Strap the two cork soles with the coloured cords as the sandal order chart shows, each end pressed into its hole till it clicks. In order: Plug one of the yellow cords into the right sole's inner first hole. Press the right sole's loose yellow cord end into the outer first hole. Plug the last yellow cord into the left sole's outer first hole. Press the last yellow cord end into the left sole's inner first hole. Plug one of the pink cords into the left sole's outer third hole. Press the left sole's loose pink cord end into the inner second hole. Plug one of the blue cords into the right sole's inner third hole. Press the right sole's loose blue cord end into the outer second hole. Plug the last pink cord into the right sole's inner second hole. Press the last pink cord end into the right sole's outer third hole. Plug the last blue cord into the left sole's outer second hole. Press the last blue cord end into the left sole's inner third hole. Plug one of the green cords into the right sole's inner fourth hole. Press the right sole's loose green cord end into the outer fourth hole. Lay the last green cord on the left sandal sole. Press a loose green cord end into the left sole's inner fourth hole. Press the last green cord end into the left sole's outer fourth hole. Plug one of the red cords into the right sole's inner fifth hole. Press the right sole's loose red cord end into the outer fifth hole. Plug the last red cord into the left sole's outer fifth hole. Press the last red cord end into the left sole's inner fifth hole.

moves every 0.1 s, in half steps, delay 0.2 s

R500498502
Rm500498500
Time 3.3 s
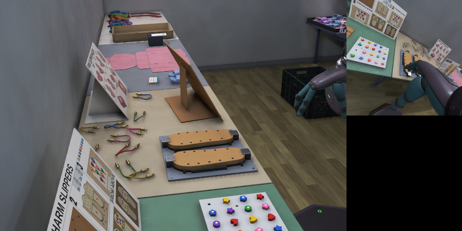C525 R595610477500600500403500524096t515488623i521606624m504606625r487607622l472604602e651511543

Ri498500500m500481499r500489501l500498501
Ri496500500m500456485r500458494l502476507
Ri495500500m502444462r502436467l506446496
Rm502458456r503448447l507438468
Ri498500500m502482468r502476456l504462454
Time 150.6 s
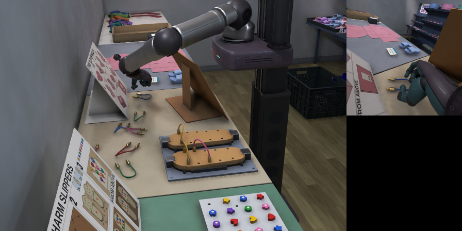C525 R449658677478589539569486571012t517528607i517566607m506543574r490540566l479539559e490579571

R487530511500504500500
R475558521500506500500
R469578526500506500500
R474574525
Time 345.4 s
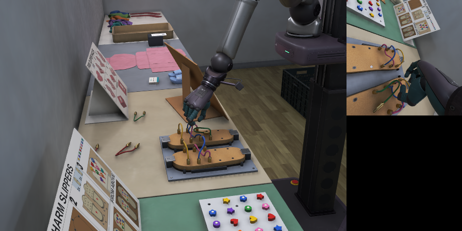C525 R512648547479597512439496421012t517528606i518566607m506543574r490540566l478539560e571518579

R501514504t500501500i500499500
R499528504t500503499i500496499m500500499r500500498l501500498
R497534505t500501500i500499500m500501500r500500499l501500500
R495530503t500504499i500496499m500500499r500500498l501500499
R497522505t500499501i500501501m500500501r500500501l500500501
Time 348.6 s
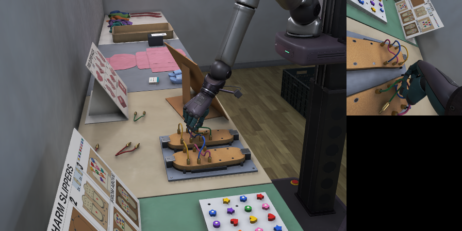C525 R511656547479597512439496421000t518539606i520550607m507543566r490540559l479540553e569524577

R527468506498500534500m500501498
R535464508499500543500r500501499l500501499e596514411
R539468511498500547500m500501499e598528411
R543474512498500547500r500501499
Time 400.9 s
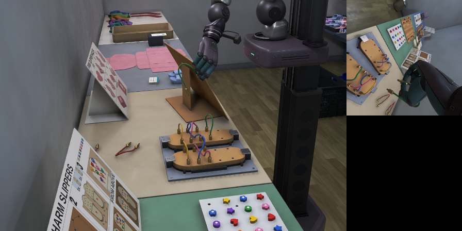C525 R516606547445583501514511402001t517533607i519554609m507545562r490543556l478542551e556485620

R550518434495536505500
R555526431495538505500t501515490i504482486
R563542424496544507500
R570560418497548512500t501514491i504483487
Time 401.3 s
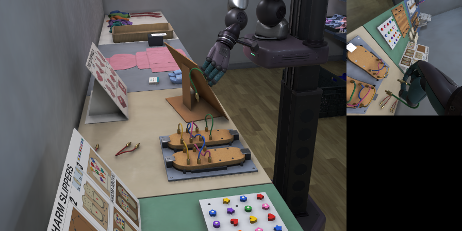C525 R523608536445583509494507400001t517533607i519554609m507545562r490543556l478542551e563485603

R574584419499552514500
R575602425500550516500t502514492
R564614445500544516500
R551610465500534516500t502515491i504482486
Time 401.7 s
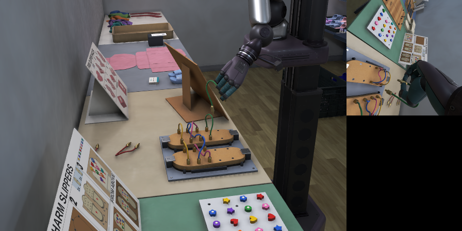C525 R535619521445580524464503407001t517534607i519554609m507545562r490543556l478542551e565500573

R532580485501522513500t502514492i504483487
R515542495t501509495i503487491
Rt500506496i502489492
Ri502490493
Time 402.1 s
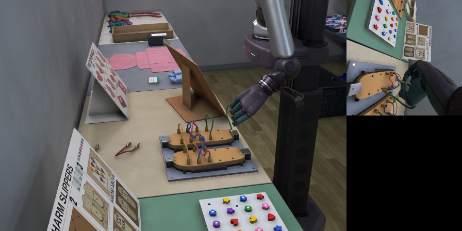C525 R543635515444575535447501415001t517533607i519554609m507545562r490543556l478542551e567514557

hold
hold
hold
hold
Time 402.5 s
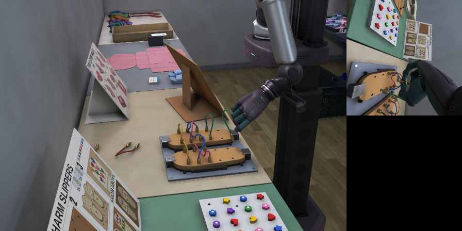C525 R543636515444574536446500416001t517533608i523554609m507545562r490543556l478542551e568516556

hold
hold
Rt502506496
hold
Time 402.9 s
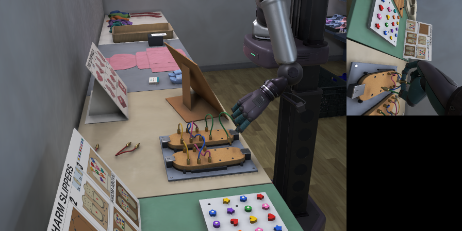C525 R543636515444574536446500416001t517533608i524554609m507545562r490543556l478542551e568516556

hold
hold
hold
hold
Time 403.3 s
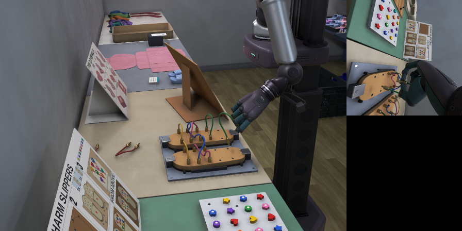C525 R543636515444574536446500416001t517533608i524554609m507545562r490543556l478542551e568516556

Rt503507496
hold
hold
hold
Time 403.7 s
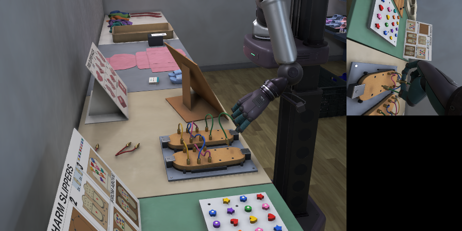C525 R543636515444574536446500416002t517533608i524554609m507545562r490543556l478542551e568516556

hold
hold
hold
Rt503508494
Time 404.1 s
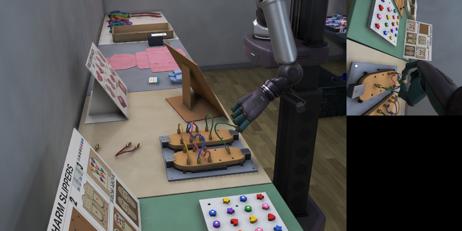C525 R543636515444574536446500416002t518532609i524553608m507545562r490543556l478542551e568516556

hold
hold
hold
hold
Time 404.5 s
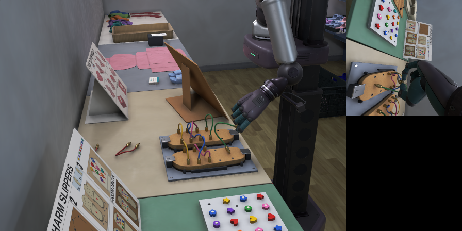C525 R543636515444574536446500416002t519532609i523553607m507545562r490543556l478542551e568516556

hold
R498482508
R495468513
R488468526t502509493i497492496
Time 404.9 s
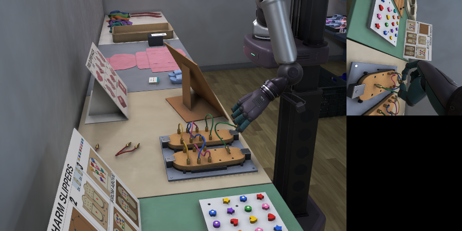C525 R543636515444574536446500416002t519532609i523553607m507545562r490543556l478542551e568516556

R484486533
R487518530
R494546515t498508497i501495498
R500562500t498509497i501494497
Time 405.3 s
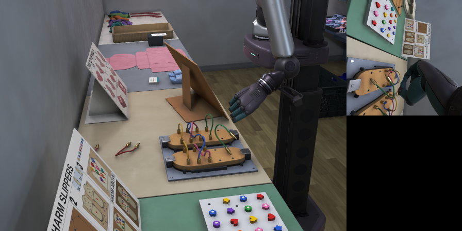C525 R541633519444574536446500416000t521537604i520548605m507545562r490543556l478542551e567512559

R502560492t498511496i501492496
R503540495t500513494i502490494
R502518498t500514492i502489492
Rt501516490i503487490
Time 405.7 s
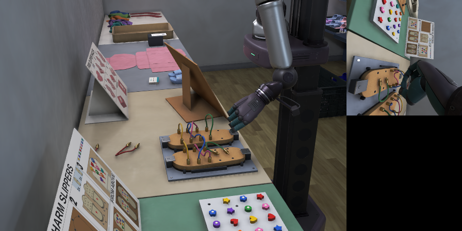C525 R541642519444574536446500416000t519538606i520549606m507545562r490543556l478542551e566519555

Rt500512493i502490493m500501498r500501498l500501499
R502498502496502499500t500509495i502494495m500500498
R503490507481514494500t500503497i501500497m500499501r500499501l500499501
R503484513464528488500t499495500i499511500m500498507r500497506l501497505
R499484522451538483500t499487501i498517502m499499510r500497511l501497508
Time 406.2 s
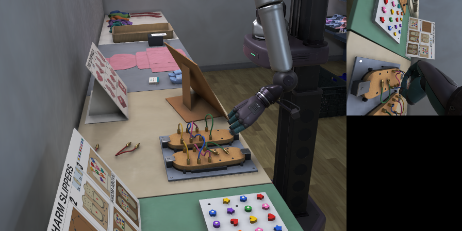C525 R541643519444575536445500416000t519539606i520549607m507545561r490544554l478543550e566521554

R496490528445542481500t499489501i498516503l501498508
R490498533443544481500t499492501m500500506
R488502534443544481500i499503500m500500504r500500502l500500502
R486506536443542479500m500500503l500500501
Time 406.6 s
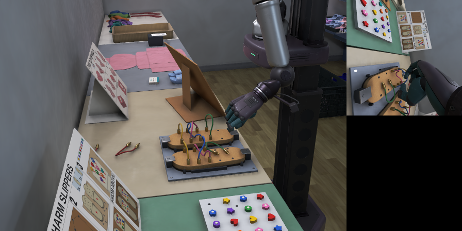C525 R541642521457586526431486429010t518529606i518564608m506544570r490540564l479539557e563518557

R486508536443542479500
R488512534443542479500i500499500
R488514532443542481500t500501500
R488518532443542481500
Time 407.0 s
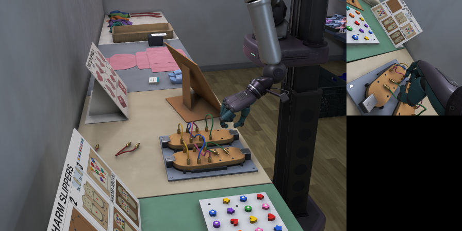C525 R539643525471596504414476455014t517527606i517567608m506543574r490540566l478539560e557517560

R491520531443542479500
R493526529441542478500
R498528526445540479500
R500522518460530485500
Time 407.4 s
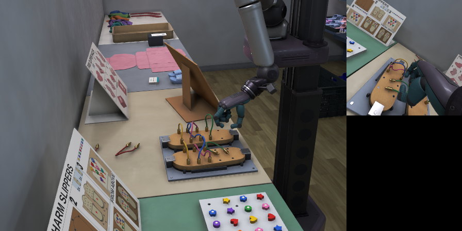C525 R538647530481595475403478490012t517528606i517567608m506543574r490540566l479539560e546523563

hold
R501502504
hold
hold
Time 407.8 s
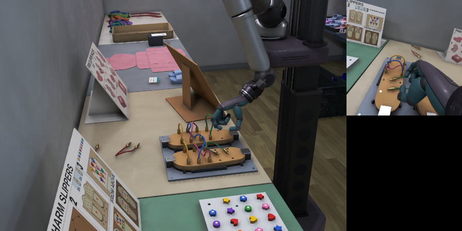C525 R537650532484589458401486509012t517528606i517567608m506543574r490540566l479539560e542528563

hold
hold
R499528485504496501500
R499556469506494501500
R499574461506494499500
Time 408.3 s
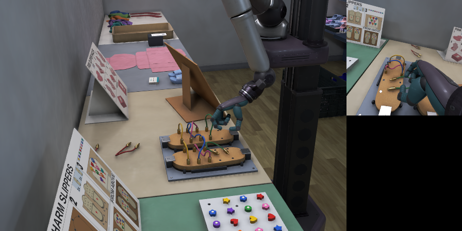C525 R537651532484589458401486509012t517528606i517567608m506543574r490540566l479539560e541529563

R500572465
R501558478
R503546488
R503532497
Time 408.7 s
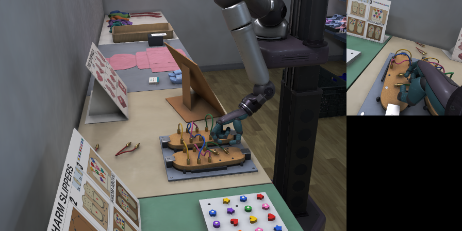C525 R537663526485591460401486506012t517528606i517567608m506543574r490540566l479539560e542540558

R502522500
hold
R500506502
hold
